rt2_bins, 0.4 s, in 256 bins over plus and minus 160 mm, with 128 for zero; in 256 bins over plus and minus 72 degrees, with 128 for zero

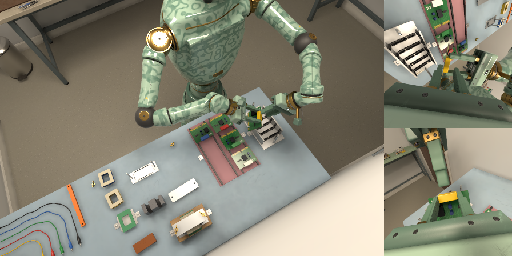R 481 -12 180, 52 73 -45, 81 -58 0, 43. L 502 15 211, -36 -49 -79, -46 -64 61, 26. Base. Camera 809 -456 1175, -39 16 -91, 50 86 -7

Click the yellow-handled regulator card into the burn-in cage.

0 128 128 128 128 128 128 178 123 124 117 127 129 129 194 128 128 128
